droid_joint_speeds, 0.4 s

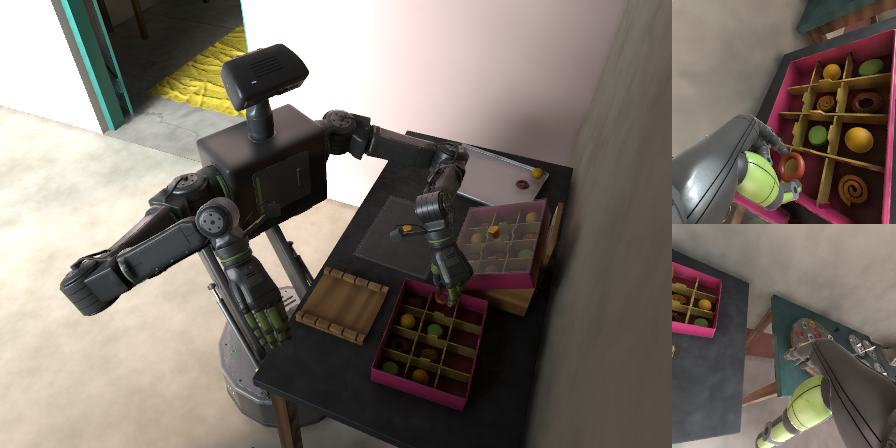R joints 98 63 -63 123 -100 97 -124, 424 -251 237, 0 0 -100, 100 0 0, 96, tips 15 -12 123, 21 106 124, 4 106 125, -13 107 122, -28 104 102. L joints 71 45 -65 110 53 -81 43, 526 165 76, 2 6 -100, -97 25 0, 22, tips 15 -20 124, 15 -70 125, 6 -44 66, -10 -41 59, -21 -41 54. Torso joints 329. Base. Camera 985 -504 1053, -58 44 -69, 61 79 -2

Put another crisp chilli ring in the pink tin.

[0.00, 0.00, 0.00, 0.00, 0.00, 0.00, 0.00, 0.00, 0.000, 0.000, 0.000, 0.000, 0.000, 0.000, 0.000, 0.000, 0.000, 0.000, 0.000, 0.000, 0.000, 0.000, 0.000, -0.18, 0.03, -0.06, 0.00, -0.17, 0.15, 0.03, 0.92, 0.000, 0.000, 0.000, 0.000, 0.000, 0.000, 0.000, 0.000, 0.000, 0.000, 0.000, 0.000, 0.000, 0.000, 0.000, 0.000, 0.000, 0.000, 0.000]
